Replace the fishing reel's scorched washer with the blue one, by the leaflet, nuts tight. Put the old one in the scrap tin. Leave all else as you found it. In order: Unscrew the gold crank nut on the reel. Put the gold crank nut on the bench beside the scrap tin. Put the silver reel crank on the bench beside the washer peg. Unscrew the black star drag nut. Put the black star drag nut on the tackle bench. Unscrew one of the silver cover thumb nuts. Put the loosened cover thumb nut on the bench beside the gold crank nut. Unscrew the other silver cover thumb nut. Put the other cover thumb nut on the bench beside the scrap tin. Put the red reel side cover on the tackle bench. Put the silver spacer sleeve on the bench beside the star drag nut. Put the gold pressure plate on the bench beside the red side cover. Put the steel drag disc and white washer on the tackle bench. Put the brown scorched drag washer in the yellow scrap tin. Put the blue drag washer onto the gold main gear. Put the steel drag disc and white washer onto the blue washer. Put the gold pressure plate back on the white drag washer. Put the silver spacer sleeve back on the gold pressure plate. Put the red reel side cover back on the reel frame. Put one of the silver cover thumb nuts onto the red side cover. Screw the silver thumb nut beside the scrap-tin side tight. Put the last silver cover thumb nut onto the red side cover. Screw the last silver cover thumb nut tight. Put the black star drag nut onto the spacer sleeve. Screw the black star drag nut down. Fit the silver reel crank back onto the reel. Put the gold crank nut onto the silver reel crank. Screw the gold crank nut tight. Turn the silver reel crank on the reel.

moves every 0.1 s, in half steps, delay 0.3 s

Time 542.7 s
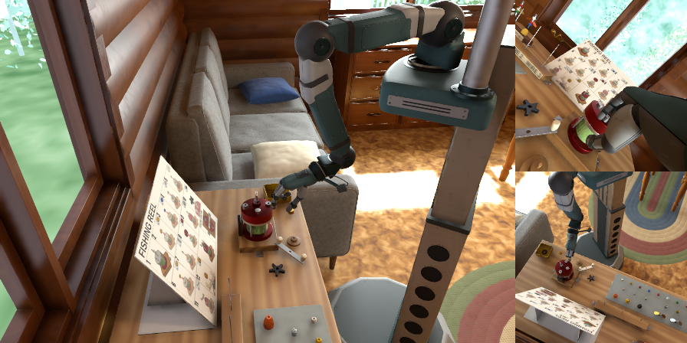C533 R513679479459591489413458476021t515521624i515572625m507543574e532559488

R507500532500508500500
R517500522
R523500513
R526500507i500498500
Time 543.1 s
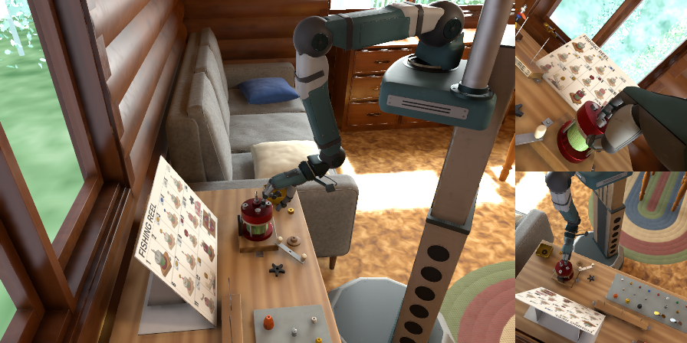C533 R506679482459591491412458480021t515521624i516572625m507543574e531558492

R532500505i500496499
R538500503i501494499
R532500485500494500500i501495499
R518500468500490500500i500499500
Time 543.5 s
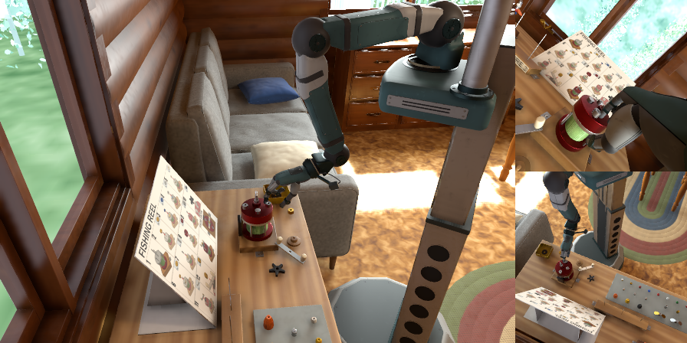C533 R510679485459591492411458482024t515521624i514577626m507543574e531559494

R507500469
R502500486500496500500i500501500
Ri500501500
hold
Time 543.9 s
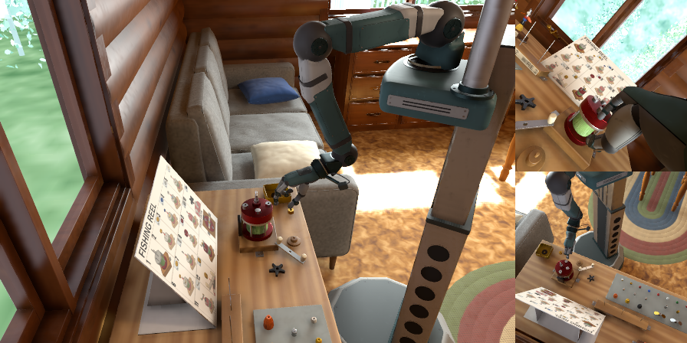C533 R516679483459591490412458479021t515521624i515571625m507543574e531560491

R499500498
R486500488498498501500
R467500477498496501500
R456498486500500500500
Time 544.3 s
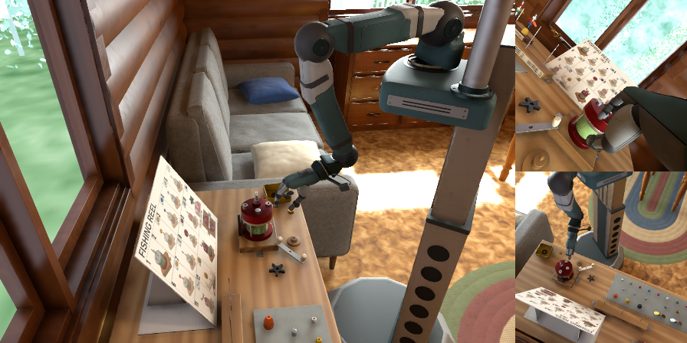C533 R516679481459591489412458477021t515521624i515572625m507543574e532560489

R455498507500504500500
R471498525500508500500
R493500531500508500500
R508500527500506500500
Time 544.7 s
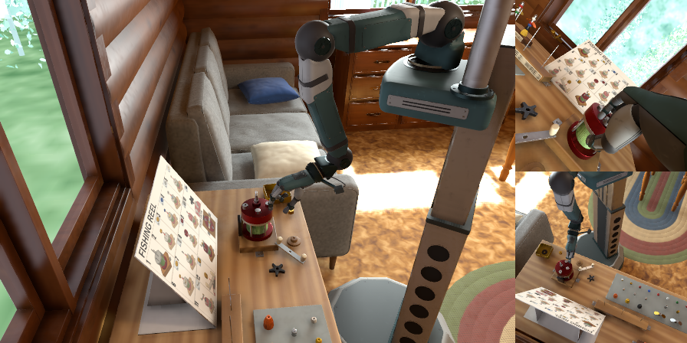C533 R510679478459591489413457476022t515521624i515572625m507543574e532559488

R513500520500504500500
R517500515i500496500
R523500513500502500500
R531500511i501493500
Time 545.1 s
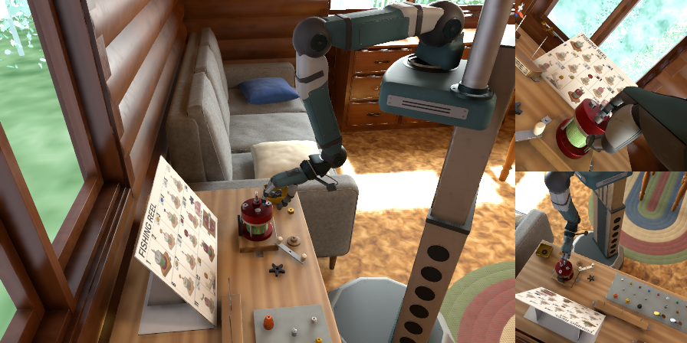C533 R507679483458590491412457481023t515521624i515575625m507543574e531558492

R539500508i501492500
R531500488500494500500
R519500465500490500500i500501500
R494500457500488500500
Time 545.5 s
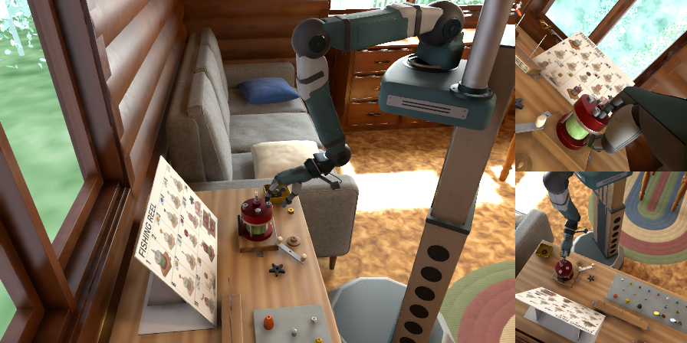C533 R511679486459591491411458482022t515521624i515574626m507543574e531560494

R469500461500492500500
R455500482500498500500
R457498506500504500500
R473498524500508500500
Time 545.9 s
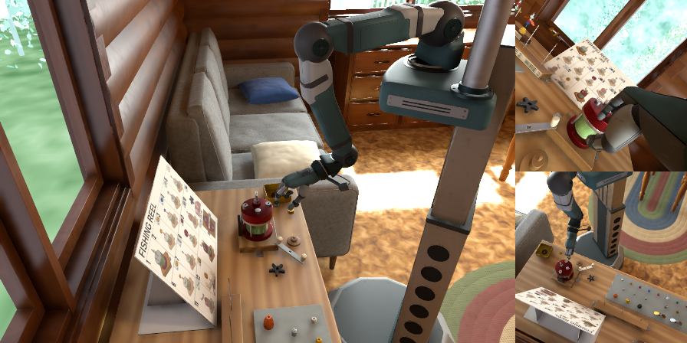C533 R515679481459591489412458477021t515521624i515571626m507543574e532560489

R492498529500508500500
R507500528500506500500
R514500522500504500500
R518500516
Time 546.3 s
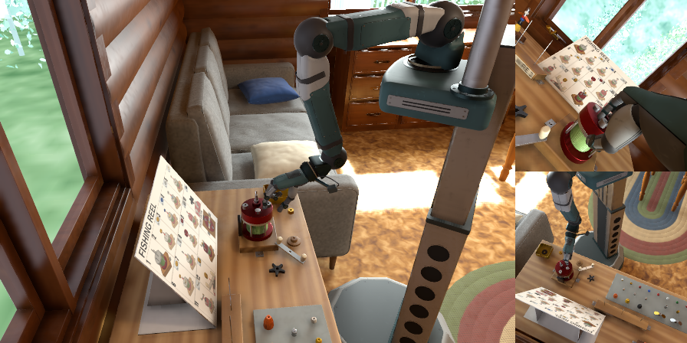C533 R507679480459591490412458479021t515521624i515572626m507543574e531558490

R521500511500502500500i500496499
R530500509i500494499
R539500508i501494499
R533500490500494500500i501496499
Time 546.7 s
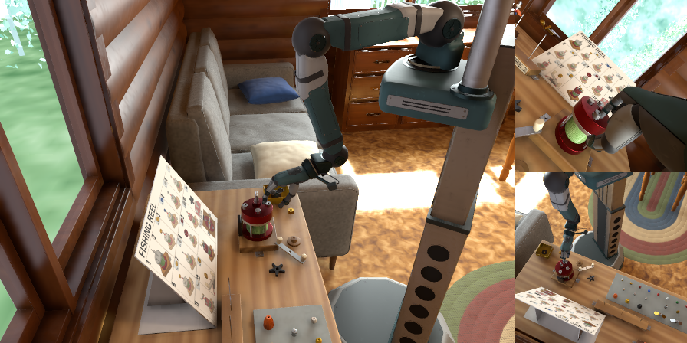C533 R508679485458591491411458482024t515521624i515576626m507543574e531559493

R520500467500490500500i501500500
R494500457500488500500
R470500458500492500500i500502501
R457500480500498500500
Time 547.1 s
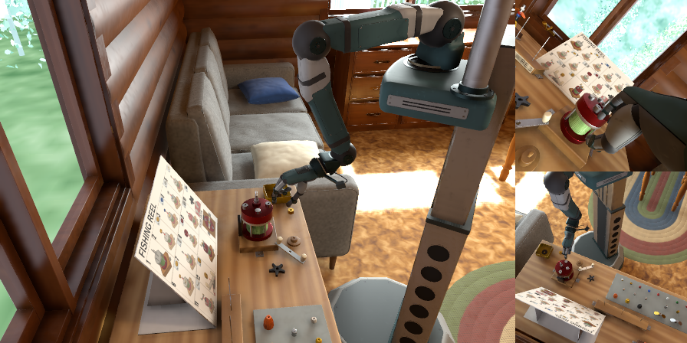C533 R515679485459591491411458481021t515521624i515571625m507543574e531560493

R457498506500504500500
R471498525500508500500
R492500529500508500500
R508500527500506500500
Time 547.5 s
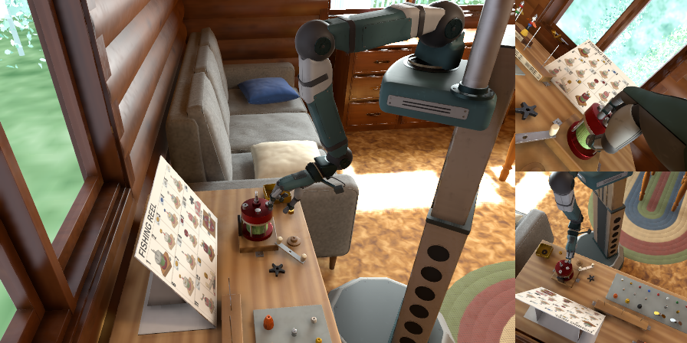C533 R510679478459591489413458476022t515521624i516572626m507543574e532559488

R514500522500504500500
R518500516500504500500i500496499
R521500511i500495499
R530500509i500493499
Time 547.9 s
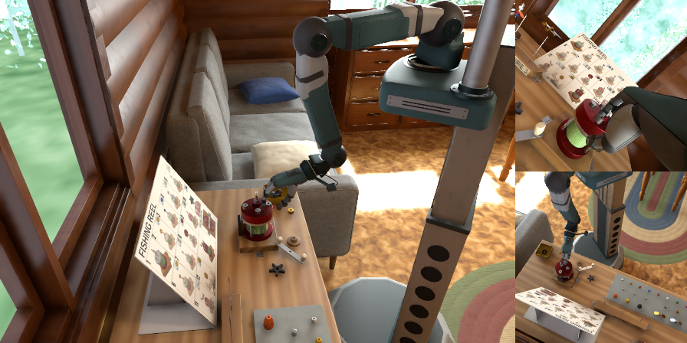C533 R507679483459591491412458481023t515521624i515575626m507543574e531558492

R538500506
R531500488500494500500
R520500467500490500500i500501500
R494500457500488500500
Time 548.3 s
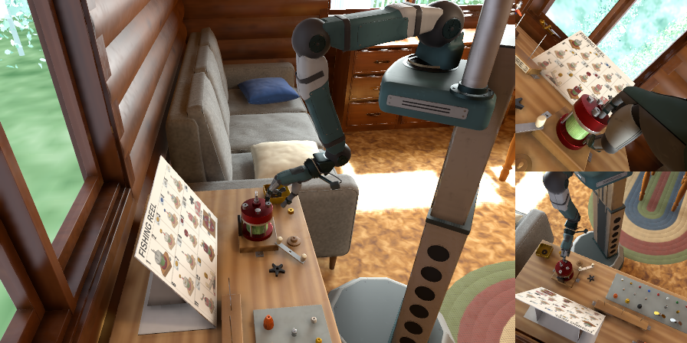C533 R511679486459591491411458482022t515521624i514574625m507543574e531559494

R471500459500492500500
R455500482500498500500
R455498507500504500500
R473498524500508500500
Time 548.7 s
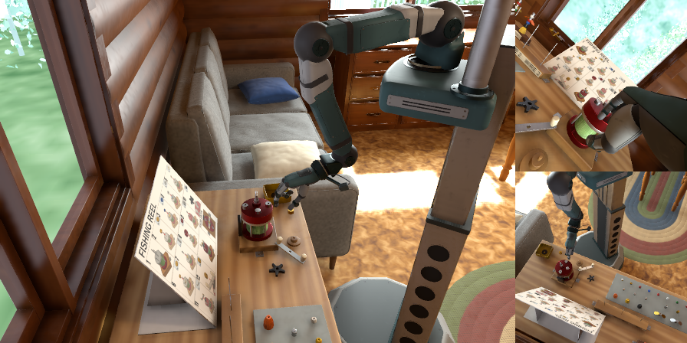C533 R515679481459591489412458477021t515521624i515572625m507543574e532560489

R493498531500508500500
R508500527500506500500
R513500520500504500500
R518500516
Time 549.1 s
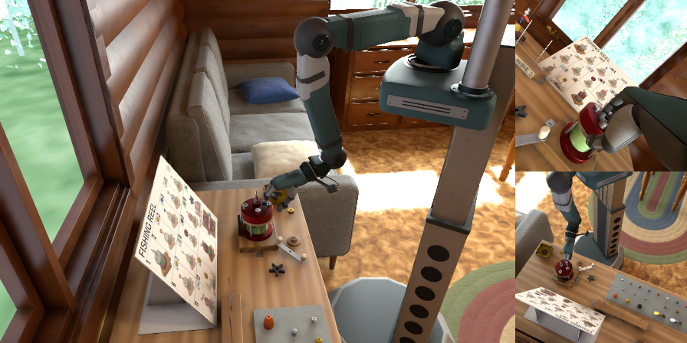C533 R507679480459591490412458479021t515521624i515572625m507543574e531558490

R521500511500502500500i501496500
R530500509i501494500
R539500508
R534500489500496500500i501494499
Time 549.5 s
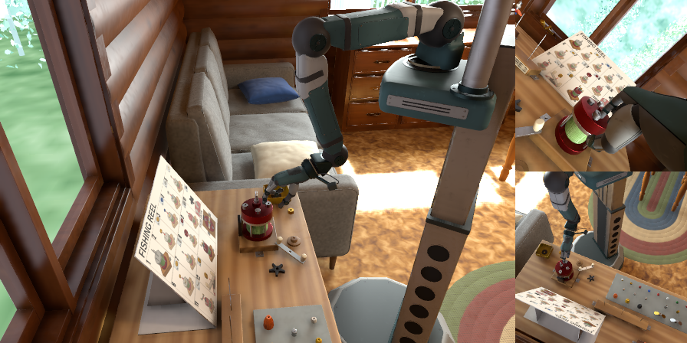C533 R508679485459591491411458482023t515521624i514576625m507543574e531558493

R521500466500490500500i500500499
R508500468500490500500i500502500
R502500483
hold
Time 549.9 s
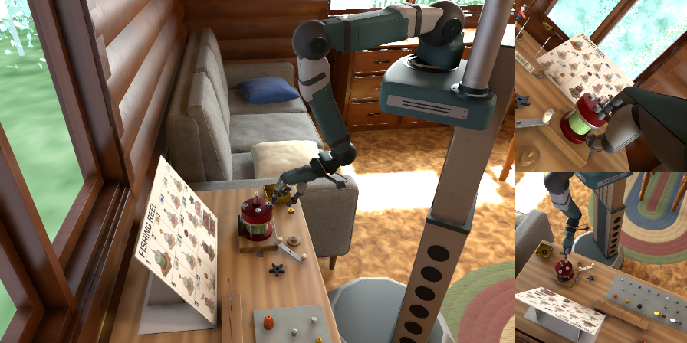C533 R515679485459591491411458481021t515521624i515570625m507543574e531560493

hold
R482500486500498500500
R464500477500496500500
R453500489500500500500
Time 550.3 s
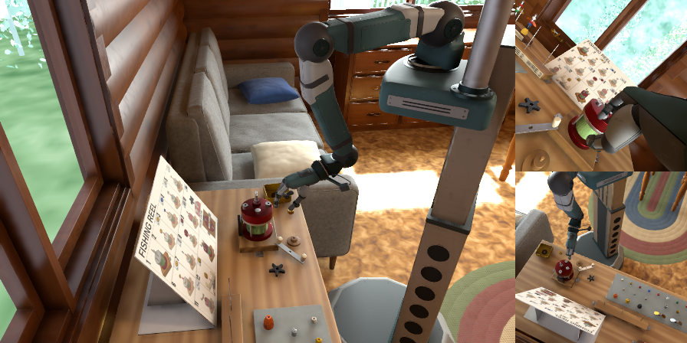C533 R516679481459591489412458477021t515521624i515572625m507543574e532560489

R457498510500506500500
R476498524500508500500
R498500530500508500500
R510500525500506500500
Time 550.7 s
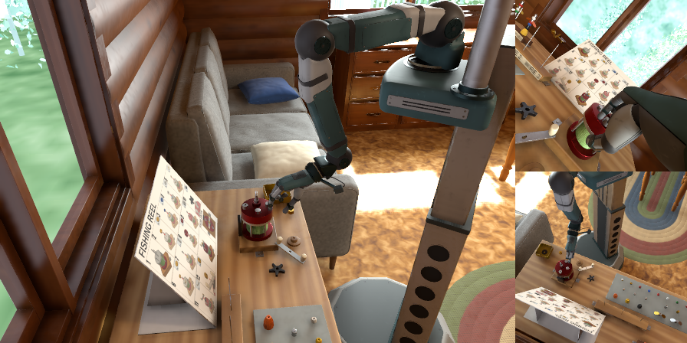C533 R510679478459591489412458476021t515521624i515572625m507543574e532559488

R513500520500504500500
R520500515
R526500510i500495499
R536500497500496500500i500493499
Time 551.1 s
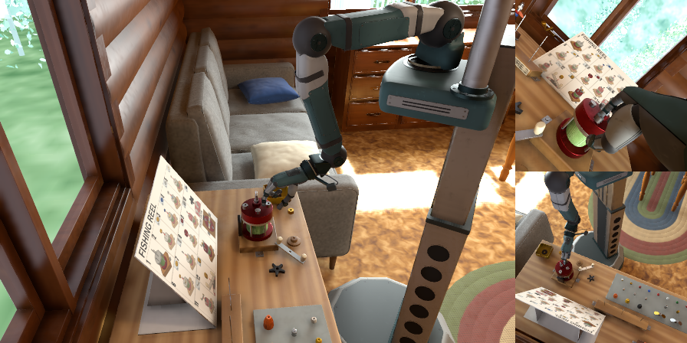C533 R507679483459591491411458481023t515521624i515576626m507543574e531558492

R539500482500492500500i501492499
R514500463500490500500i502493500
R480500452500488500500
R459500474500496500500i500501500
